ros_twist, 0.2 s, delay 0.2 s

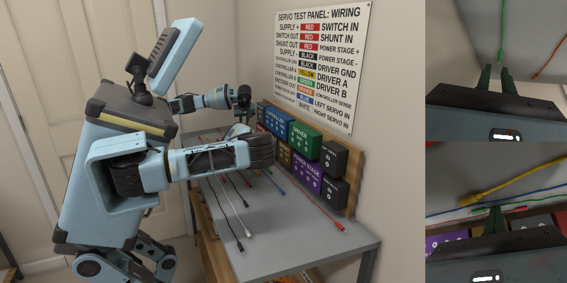R 569 31 20, 69 1 -72, -1 100 1, 0. L 627 439 64, 12 41 -90, -97 25 -1, 23. Base. Camera 135 -879 594, 20 89 -41, 96 -26 -7

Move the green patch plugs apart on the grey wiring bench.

right_twist: {linear: {x: -0.003, y: -0.008, z: 0.062}, angular: {x: 0.06, y: 0.10, z: -0.51}}
right_gripper: {position: 0.023}
left_twist: {linear: {x: 0.000, y: 0.000, z: 0.000}, angular: {x: 0.00, y: 0.00, z: 0.00}}
left_gripper: {position: 0.023}
cmd_vel: {linear: {x: 0.000, y: 0.000}, angular: {z: 0.00}}
